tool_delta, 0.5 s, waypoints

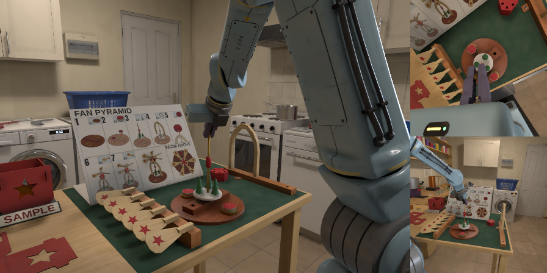R 15 131 726, -20 84 50, 93 1 36, 5. Camera 1208, 0 19 98, 100 -1 0

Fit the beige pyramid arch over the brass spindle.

R500500500500500500520
